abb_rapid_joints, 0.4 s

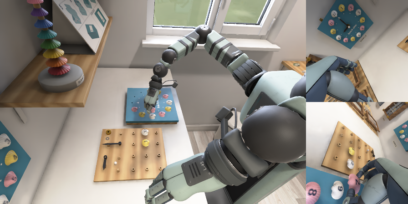R joints 131 66 39 110 34 -17 -96, 471 -268 82, 1 1 -100, 59 81 1, 18, tips 14 18 91, 14 58 92, 5 37 56, -8 35 50. L joints 151 32 56 96 67 -18 -28, 527 193 335, 0 0 -100, -100 0 0, 81, tips 13 10 103, 18 -89 104, 3 -89 105, -11 -90 102. Torso joints 672. Base. Camera 615 303 672, -19 -72 -67, -98 19 7
T_ROB_R: MoveAbsJ [130.6,65.7,38.5,110.0,34.0,-17.1,-96.2], vmax, fine, tool0;
T_ROB_R: g_MoveTo 17.5;
T_ROB_R: Set_thumb [13.8,17.6,90.6];
T_ROB_R: Set_index [14.1,58.1,91.8];
T_ROB_R: Set_middle [5.3,37.4,55.8];
T_ROB_R: Set_ring [-8.3,35.2,50.0];
T_ROB_L: MoveAbsJ [151.1,32.4,55.9,96.4,67.3,-17.8,-28.5], vmax, fine, tool0;
T_ROB_L: g_MoveTo 80.6;
T_ROB_L: Set_thumb [12.6,10.3,103.3];
T_ROB_L: Set_index [17.7,-89.0,104.3];
T_ROB_L: Set_middle [3.4,-89.5,105.3];
T_ROB_L: Set_ring [-10.6,-90.1,102.1];
Set_torso [671.9];
Set_base [0.0,0.0,0.0];

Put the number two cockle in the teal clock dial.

T_ROB_R: MoveAbsJ [133.2,70.2,34.5,94.4,39.3,-29.5,-110.1], vmax, fine, tool0;
T_ROB_R: g_MoveTo 14.4;
T_ROB_R: Set_thumb [14.2,19.7,89.9];
T_ROB_R: Set_index [15.1,53.9,90.2];
T_ROB_R: Set_middle [5.3,37.0,56.1];
T_ROB_R: Set_ring [-8.3,34.7,50.3];
T_ROB_L: MoveAbsJ [151.1,32.3,55.9,96.3,67.3,-17.8,-28.5], vmax, fine, tool0;
